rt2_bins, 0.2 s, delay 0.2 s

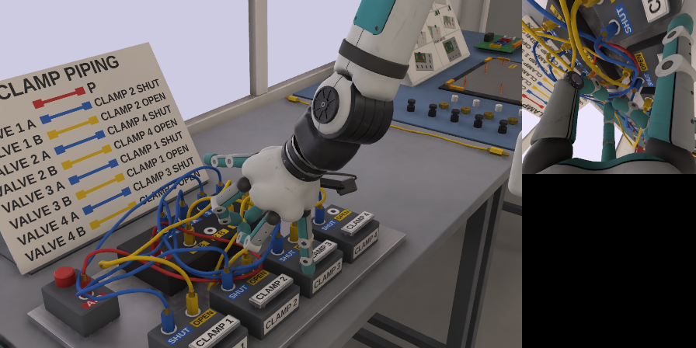R 467 325 131, 61 6 -79, -9 100 0, 11, tips 0 -15 131, 106 -34 135, 8 10 131, -8 11 131, -101 -33 139. Base. Camera -2 843 558, 57 -69 -45, -77 -64 -1

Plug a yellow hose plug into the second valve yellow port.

0 129 128 142 127 127 128 226 128 128 128 129 128 127 128 128 128 128 128 128 128 128 128 128 128 128
